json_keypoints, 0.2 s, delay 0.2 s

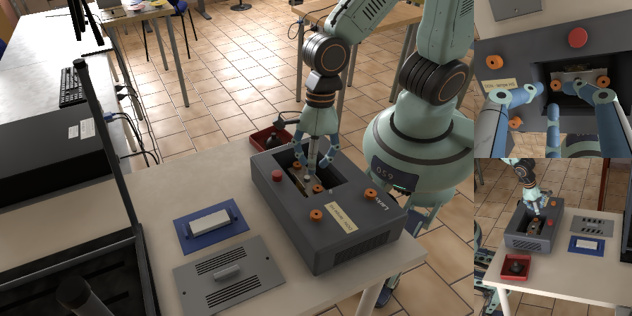R 353 -72 151, 17 10 -98, -84 -51 -19, 32, tips 0 -24 147, 21 12 146, -21 12 147. Base. Camera 825 254 664, -46 -60 -65, -74 67 -9
{"arm": {"points": [332.3, -83.6, 268.6, 374.4, -58.9, 156.0, 330.8, -85.2, 145.9], "thumb": [0.0, -23.8, 146.9], "index": [21.1, 11.7, 146.4], "middle": [-20.6, 12.2, 146.7]}, "base": [0.0, 0.0, 0.000]}

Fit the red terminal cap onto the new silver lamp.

{"arm": {"points": [371.0, -116.6, 269.5, 379.2, -70.7, 155.9, 370.1, -120.9, 146.8], "thumb": [0.0, -23.9, 146.9], "index": [21.1, 11.8, 146.3], "middle": [-20.2, 11.9, 146.6]}}
